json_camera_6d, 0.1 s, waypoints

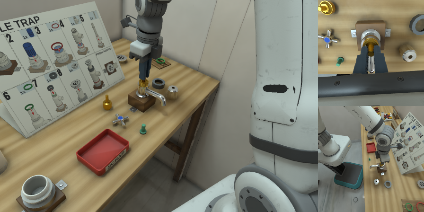R -48 -103 705, -12 75 65, 52 -51 68, 10. Camera 1332, 12 -75 -65
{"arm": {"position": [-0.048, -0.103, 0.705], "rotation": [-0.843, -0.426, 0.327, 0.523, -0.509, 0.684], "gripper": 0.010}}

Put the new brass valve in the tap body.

{"arm": {"position": [-0.049, -0.099, 0.709], "rotation": [-0.843, -0.427, 0.327, 0.523, -0.509, 0.684], "gripper": 0.000}}
